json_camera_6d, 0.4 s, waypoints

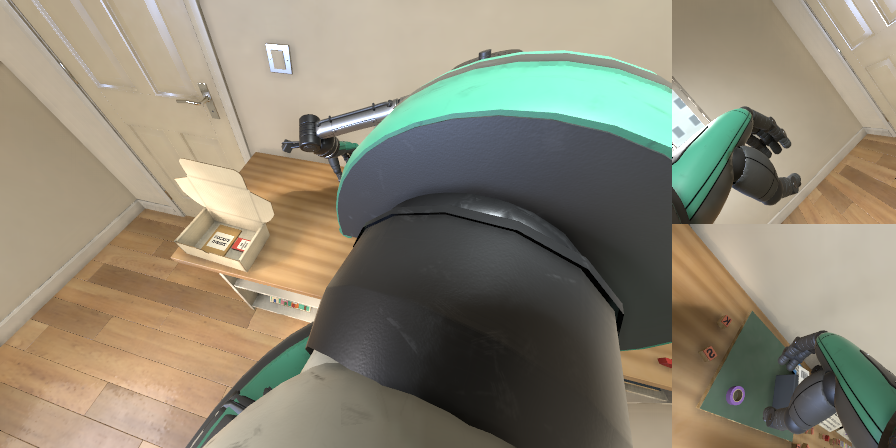R 40 -154 701, 38 66 65, 36 -75 55, 56, tips 15 11 124, 23 83 126, 7 82 126, -10 40 66, -22 39 59. L -575 284 335, -49 13 86, 57 79 20, 34, tips 15 -22 124, 21 -71 125, 4 -72 125, -12 -72 122, -27 -74 109. Base. Head -58 52. Camera 1460, 1 -61 -79
{"right": {"position": [0.040, -0.154, 0.701], "rotation": [-0.852, -0.028, 0.523, 0.365, -0.748, 0.554], "gripper": 0.056, "thumb": [0.015, 0.011, 0.124], "index": [0.023, 0.083, 0.126], "middle": [0.007, 0.082, 0.126], "ring": [-0.010, 0.040, 0.066], "little": [-0.022, 0.039, 0.059]}, "left": {"position": [-0.575, 0.284, 0.335], "rotation": [0.656, -0.594, 0.466, 0.573, 0.794, 0.204], "gripper": 0.034, "thumb": [0.015, -0.022, 0.124], "index": [0.021, -0.071, 0.125], "middle": [0.004, -0.072, 0.125], "ring": [-0.012, -0.072, 0.122], "little": [-0.027, -0.074, 0.109]}, "base": [0.000, 0.000, 0.000], "head": [-1.012, 0.907]}

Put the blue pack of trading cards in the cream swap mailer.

{"right": {"position": [0.182, -0.200, 0.774], "rotation": [-0.683, 0.111, 0.721, 0.407, -0.762, 0.503], "gripper": 0.057, "thumb": [0.015, 0.011, 0.124], "index": [0.023, 0.083, 0.126], "middle": [0.007, 0.083, 0.126], "ring": [-0.010, 0.040, 0.066], "little": [-0.021, 0.039, 0.059]}, "left": {"position": [-0.575, 0.284, 0.335], "rotation": [0.656, -0.594, 0.466, 0.573, 0.794, 0.204], "gripper": 0.034, "thumb": [0.014, -0.022, 0.124], "index": [0.021, -0.071, 0.125], "middle": [0.004, -0.072, 0.125], "ring": [-0.012, -0.072, 0.121], "little": [-0.028, -0.074, 0.109]}, "base": [0.000, 0.000, 0.000], "head": [-1.011, 0.907]}
